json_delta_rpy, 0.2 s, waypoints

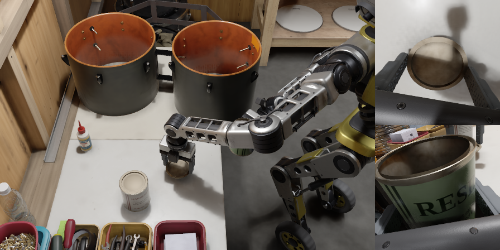R 226 384 59, -3 98 -17, 100 4 0, 90. L 314 612 41, -1 -1 -100, -91 -41 1, 85. Camera -286 1159 1164, 47 -47 -75, -70 -71 0

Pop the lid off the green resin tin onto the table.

{"right": {"position": {"x": -0.5, "y": -0.4, "z": 1.4}, "rotation": {"roll": 0.1, "pitch": 0.1, "yaw": 0.4}, "grip": 0.73}, "left": {"position": {"x": 2.4, "y": 7.8, "z": -24.5}, "rotation": {"roll": 0.4, "pitch": -0.4, "yaw": 1.0}, "grip": 0.63}}
